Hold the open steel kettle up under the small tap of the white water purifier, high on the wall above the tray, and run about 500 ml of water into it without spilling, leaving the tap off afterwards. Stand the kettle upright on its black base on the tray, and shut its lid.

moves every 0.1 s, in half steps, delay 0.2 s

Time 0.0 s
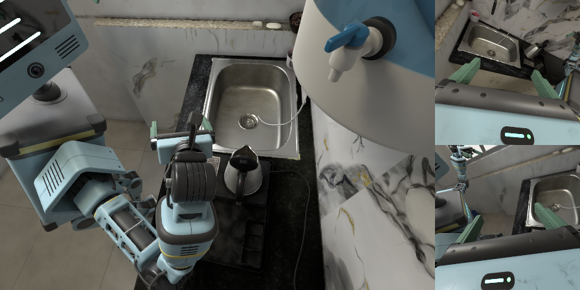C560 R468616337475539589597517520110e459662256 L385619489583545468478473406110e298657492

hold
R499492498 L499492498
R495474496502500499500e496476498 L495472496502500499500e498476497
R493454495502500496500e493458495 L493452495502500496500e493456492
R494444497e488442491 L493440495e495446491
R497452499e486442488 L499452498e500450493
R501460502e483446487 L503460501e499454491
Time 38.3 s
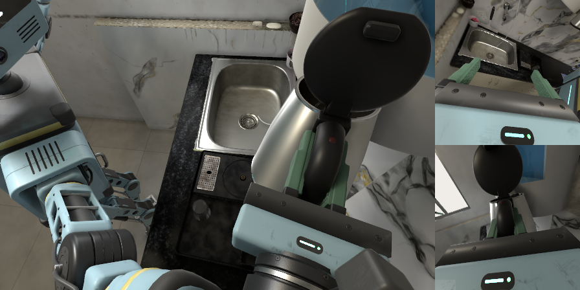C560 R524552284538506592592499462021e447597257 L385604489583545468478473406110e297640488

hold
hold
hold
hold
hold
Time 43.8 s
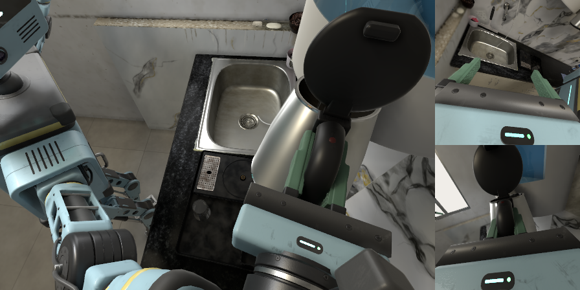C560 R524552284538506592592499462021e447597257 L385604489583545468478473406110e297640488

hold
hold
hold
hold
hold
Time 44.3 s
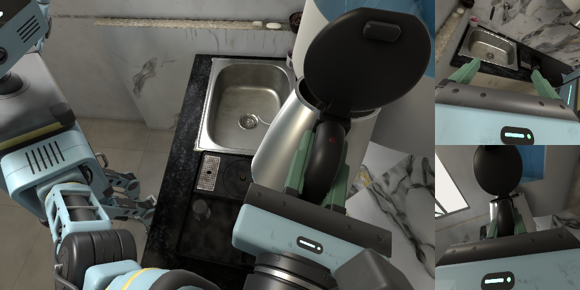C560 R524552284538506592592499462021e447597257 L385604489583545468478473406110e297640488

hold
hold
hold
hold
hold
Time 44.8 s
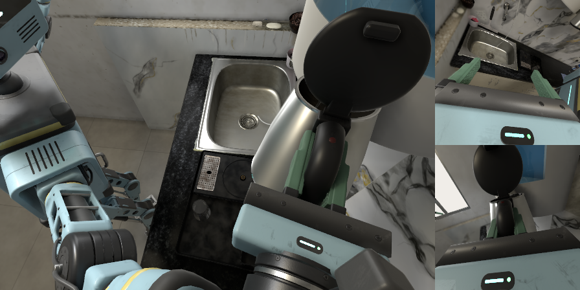C560 R524552284538506592592499462021e447597257 L385604489583545468478473406110e297640488

hold
hold
hold
hold
hold
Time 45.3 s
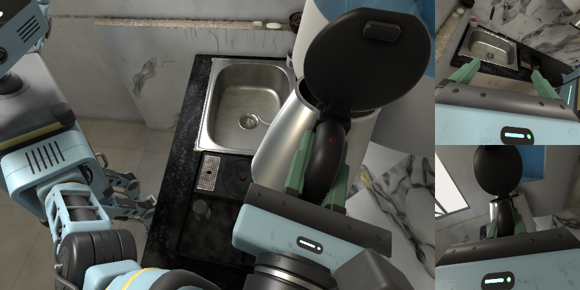C560 R524552284538506592592499462021e447597257 L385604489583545468478473406110e297640488

hold
hold
hold
hold
hold
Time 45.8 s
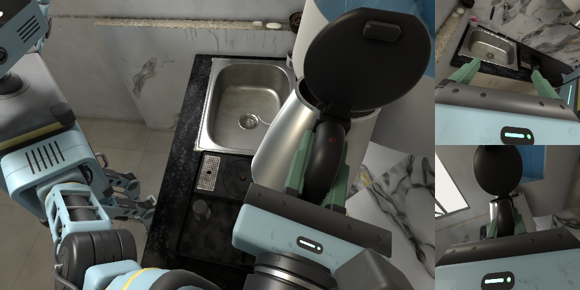C560 R524552284538506592592499462021e447597257 L385604489583545468478473406110e297640488

hold
hold
hold
hold
hold
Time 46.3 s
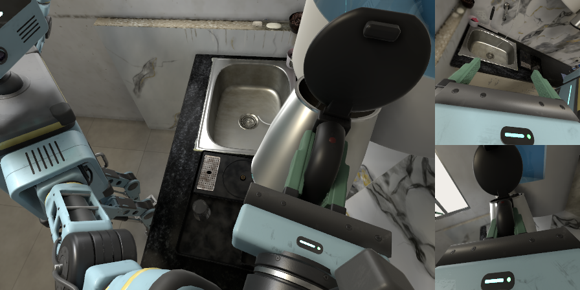C560 R524552284538506592592499462021e447597257 L385604489583545468478473406110e297640488

hold
hold
hold
hold
hold
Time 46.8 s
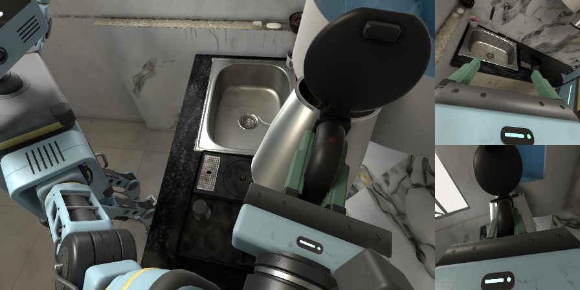C560 R524552284538506592592499462021e447597257 L385604489583545468478473406110e297640488

hold
hold
hold
hold
hold
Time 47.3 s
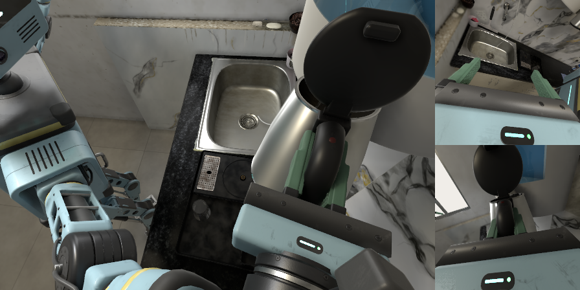C560 R524552284538506592592499462021e447597257 L385604489583545468478473406110e297640488

hold
hold
hold
hold
hold
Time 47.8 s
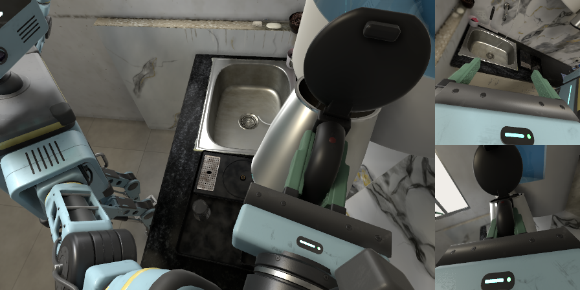C560 R524552284538506592592499462021e447597257 L385604489583545468478473406110e297640488

hold
hold
hold
hold
hold
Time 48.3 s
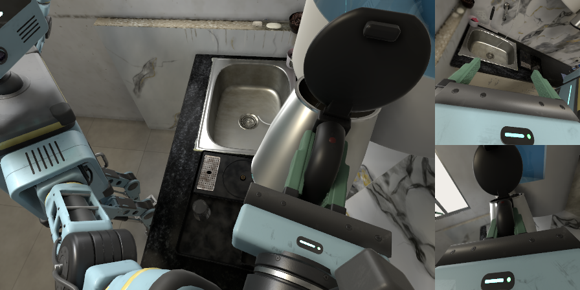C560 R524552284538506592592499462021e447597257 L385604489583545468478473406110e297640488

hold
hold
hold
hold
hold
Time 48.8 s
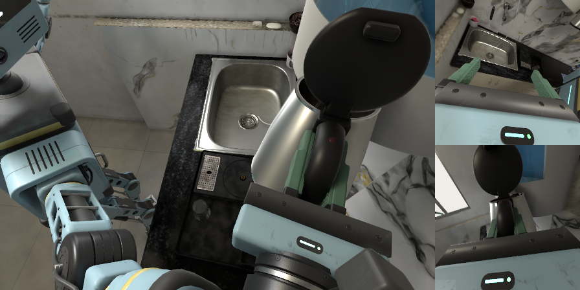C560 R524552284538506592592499462021e447597257 L385604489583545468478473406110e297640488

hold
hold
hold
hold
hold
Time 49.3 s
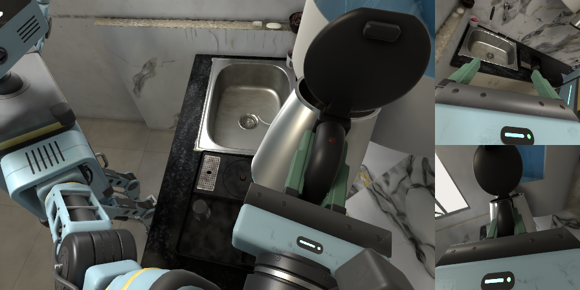C560 R524552284538506592592499462021e447597257 L385604489583545468478473406110e297640488

hold
hold
hold
hold
hold
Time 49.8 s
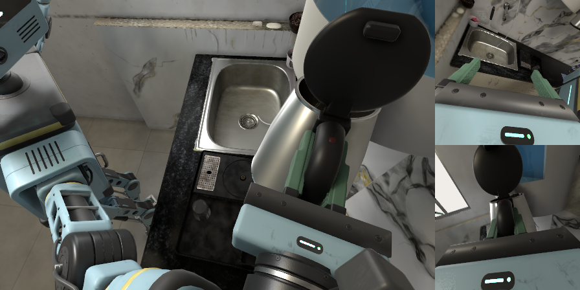C560 R524552284538506592592499462021e447597257 L385604489583545468478473406110e297640488

hold
hold
hold
hold
hold
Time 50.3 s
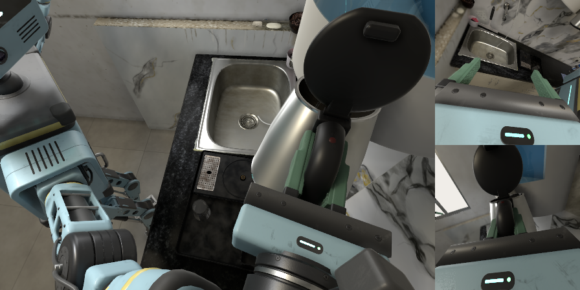C560 R524552284538506592592499462021e447597257 L385604489583545468478473406110e297640488

hold
hold
hold
hold
hold
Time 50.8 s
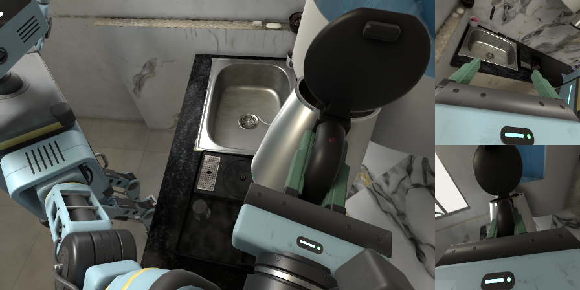C560 R524552284538506592592499462021e447597257 L385604489583545468478473406110e297640488

hold
hold
hold
hold
hold
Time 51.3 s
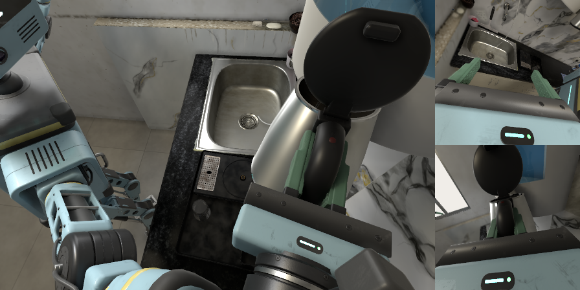C560 R524552284538506592592499462021e447597257 L385604489583545468478473406110e297640488

hold
hold
hold
hold
hold
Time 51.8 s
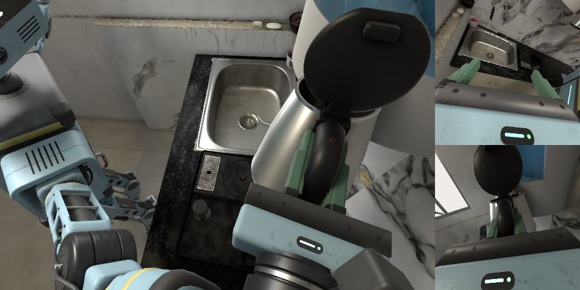C560 R524552284538506592592499462021e447597257 L385604489583545468478473406110e297640488

hold
hold
hold
hold
hold
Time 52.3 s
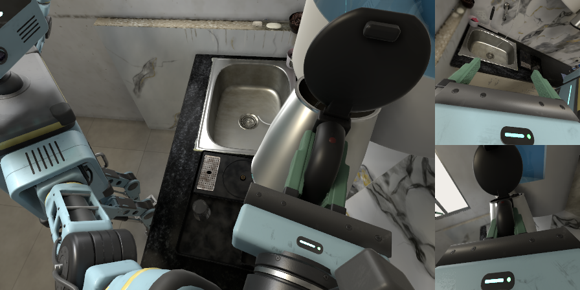C560 R524552284538506592592499462021e447597257 L385604489583545468478473406110e297640488

hold
hold
hold
hold
hold
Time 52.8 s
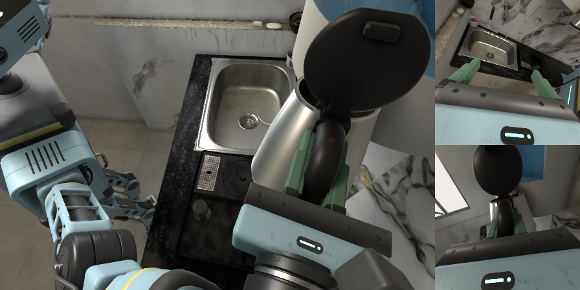C560 R524552284538506592592499462021e447597257 L385604489583545468478473406110e297640488

hold
hold
hold
hold
hold
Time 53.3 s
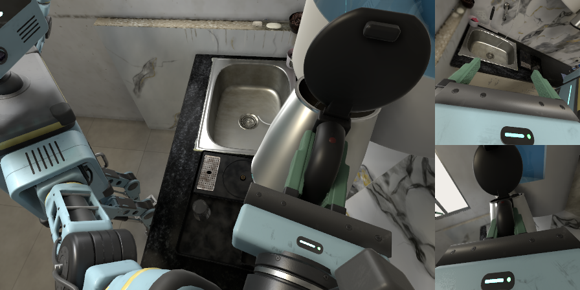C560 R524552284538506592592499462021e447597257 L385604489583545468478473406110e297640488

hold
hold
hold
hold
hold
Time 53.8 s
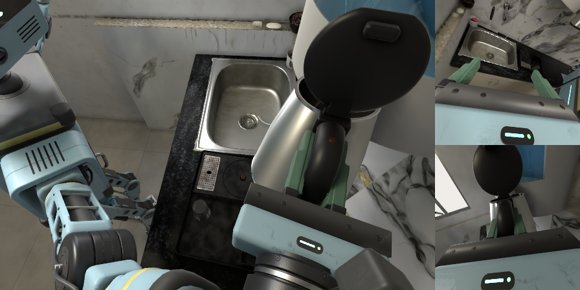C560 R524552284538506592592499462021e447597257 L385604489583545468478473406110e297640488

hold
hold
hold
hold
hold
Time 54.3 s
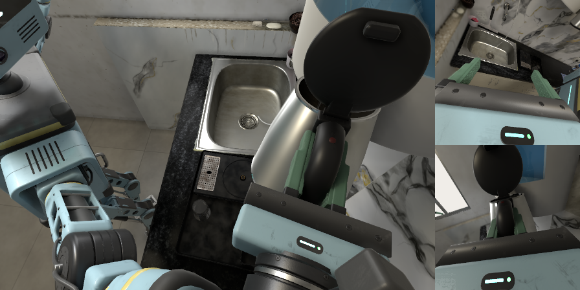C560 R524552284538506592592499462021e447597257 L385604489583545468478473406110e297640488

hold
hold
hold
hold
hold
